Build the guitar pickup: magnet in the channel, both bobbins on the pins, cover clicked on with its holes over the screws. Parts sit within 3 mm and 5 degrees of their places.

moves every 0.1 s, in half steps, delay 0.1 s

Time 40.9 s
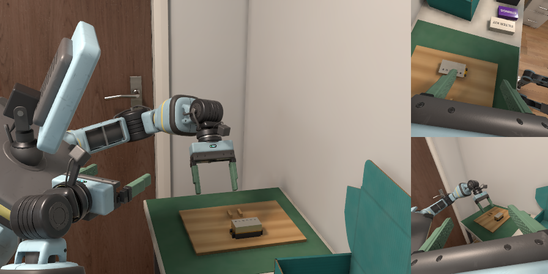C520 R464605481542507590591497458110e437669396 L513653562514582444403500476088e451635641

hold
hold
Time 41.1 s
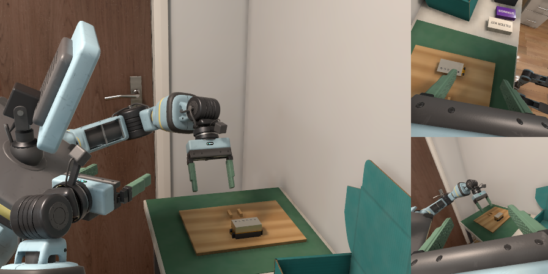C520 R464605481542507590591497458110e437669396 L511652562514582444403500477088e450633642

hold
hold
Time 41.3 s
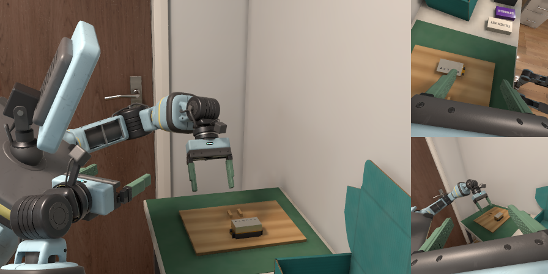C520 R464605481542507590591497458110e437669396 L511652562513582444403500477088e450633642

hold
hold
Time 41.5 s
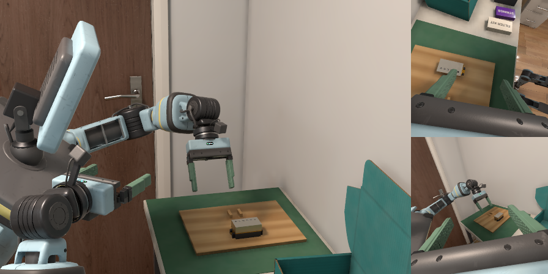C520 R464605481542507590591497458110e437669396 L511652562513582444403500477088e450633642

hold
hold
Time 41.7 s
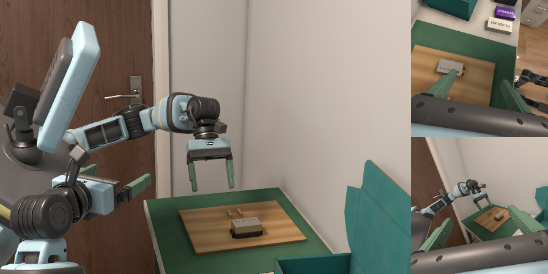C520 R464605481542507590591497458110e437669396 L511652562513582444403500477088e450633642

hold
hold
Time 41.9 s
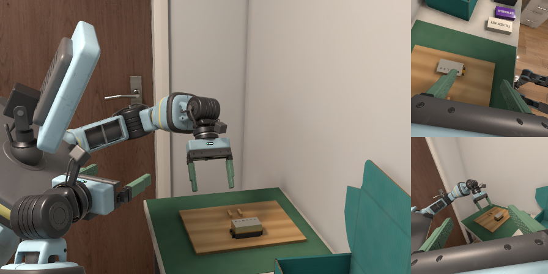C520 R464605481542507590591497458110e437669396 L511652562513582444403500477088e450633642

done
